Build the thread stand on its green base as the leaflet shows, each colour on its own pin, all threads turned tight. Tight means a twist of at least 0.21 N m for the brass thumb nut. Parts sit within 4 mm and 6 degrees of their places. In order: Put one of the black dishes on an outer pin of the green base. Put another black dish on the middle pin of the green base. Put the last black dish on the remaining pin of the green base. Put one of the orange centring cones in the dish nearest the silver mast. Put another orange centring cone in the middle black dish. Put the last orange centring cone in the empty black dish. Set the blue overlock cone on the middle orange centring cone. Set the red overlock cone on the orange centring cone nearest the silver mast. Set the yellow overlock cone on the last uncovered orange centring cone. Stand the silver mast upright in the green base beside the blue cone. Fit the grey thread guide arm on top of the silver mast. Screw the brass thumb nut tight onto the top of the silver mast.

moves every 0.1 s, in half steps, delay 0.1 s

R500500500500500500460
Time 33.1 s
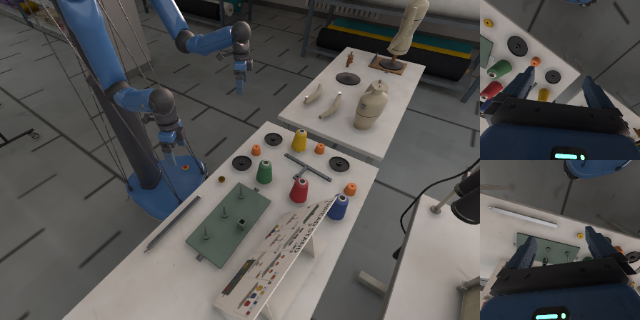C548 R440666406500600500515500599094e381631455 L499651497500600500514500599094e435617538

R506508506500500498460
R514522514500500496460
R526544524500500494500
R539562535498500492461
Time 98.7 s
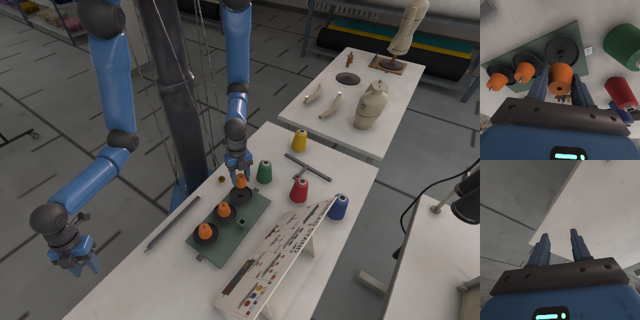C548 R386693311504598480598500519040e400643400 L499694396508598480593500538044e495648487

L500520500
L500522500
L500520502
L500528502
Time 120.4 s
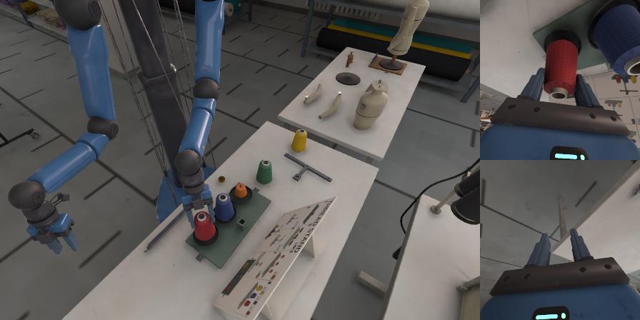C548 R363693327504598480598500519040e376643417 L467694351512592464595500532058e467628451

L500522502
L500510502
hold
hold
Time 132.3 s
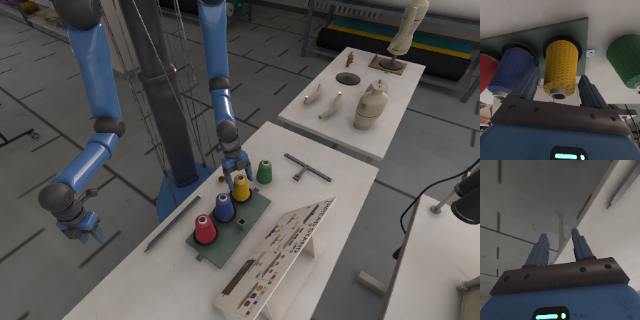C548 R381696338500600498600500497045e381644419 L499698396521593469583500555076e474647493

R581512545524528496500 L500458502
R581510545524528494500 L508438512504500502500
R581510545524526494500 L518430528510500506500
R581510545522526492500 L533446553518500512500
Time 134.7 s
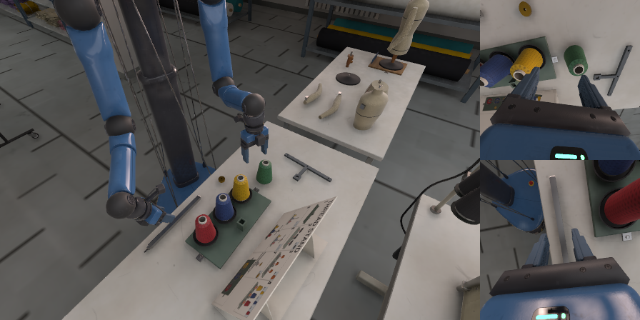C548 R432703364527588538582500442045e392643418 L513680417505600493584500555076e479647491

R500538502
R500552502
R500558500
R500552500
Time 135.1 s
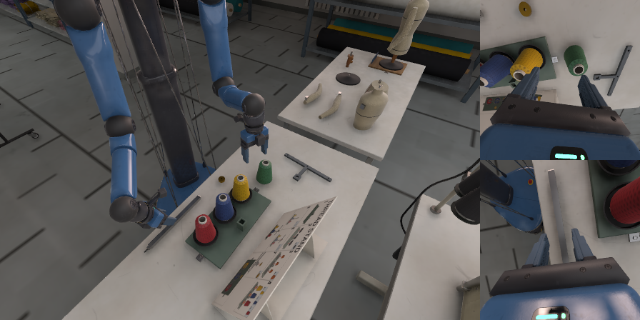C548 R432710365527588539582500442045e392642417 L513680417505600493584500555076e479647491

R500540500
R498532500
R498524500 L500498502
R500512500
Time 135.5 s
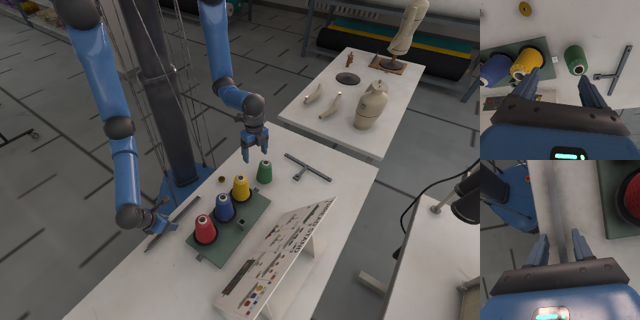C548 R432720365527588539582500442045e393641414 L513680417505600493584500555076e479647491

hold
hold
R500500502500500500460
hold
hold
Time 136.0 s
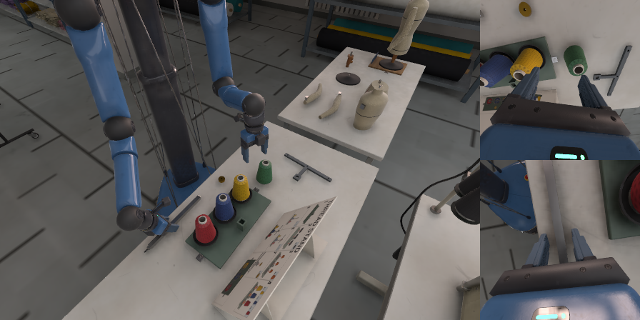C548 R432721365527588538582500442045e393641413 L513680417505600493584500555076e479647491

hold
hold
hold
hold
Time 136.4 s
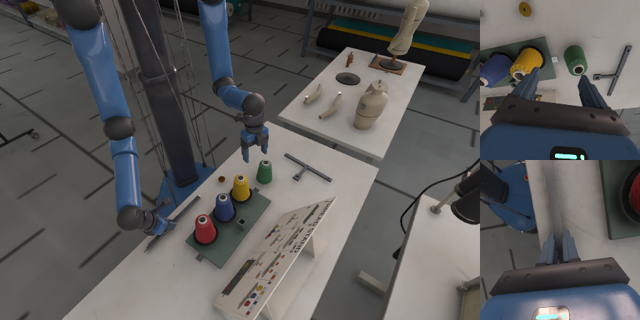C548 R432721365527588538582500442016e393641414 L513680417505600493584500555076e479647491

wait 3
R500480498
R504456494498498502500
R518436480494490506500
R535422469488482508500
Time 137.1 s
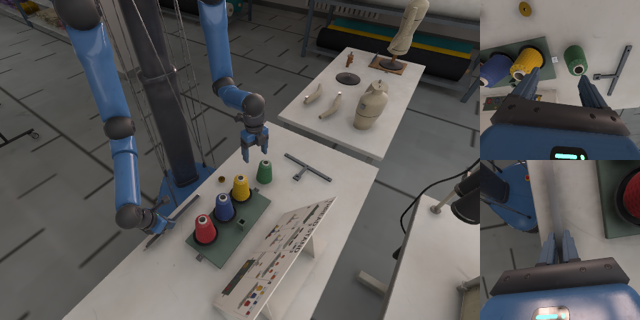C548 R432717364526589538582500443015e393642415 L513680417505600493584500555076e479647491

R545414459484476508500 L502500500
R549414459484474510500
R553416459482472510500
R555416461478470508500
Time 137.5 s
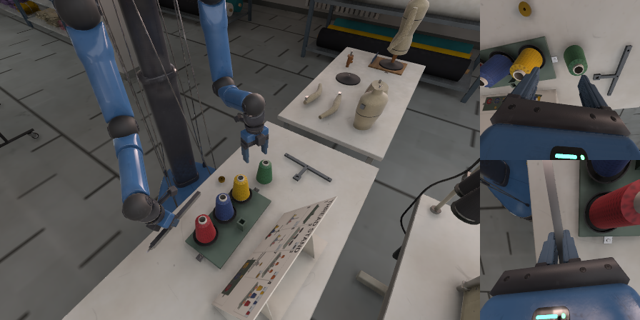C548 R441699356514594531590500457015e399639411 L513680417505600493584500555076e479647491

R557416463478470506500
R557416465476470506500
R561418467474468506500
R567420469470464503500
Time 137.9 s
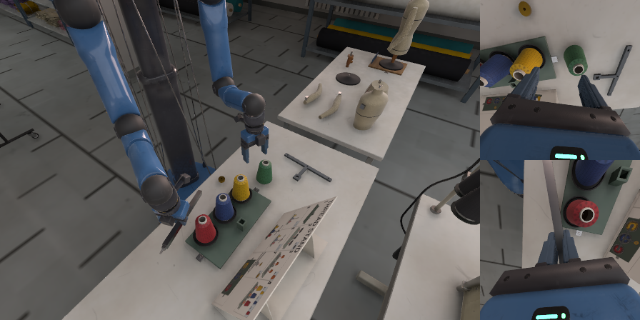C548 R453681347503599516598500479015e409633405 L513680417505600493584500555076e479647491

R572424477464458501500
R578428483460454497500
R580438493458454493500
R578450501456454489500
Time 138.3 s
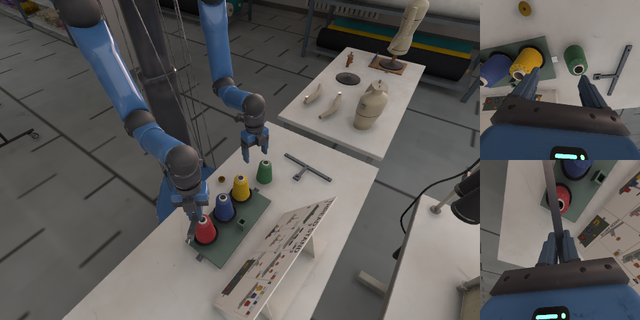C548 R469665342501599490599500510015e418630406 L513680417505600493584500555076e479647491

R572468513454454485500
R566484523454456481500
R559496533456456477500
R555504539458456473500
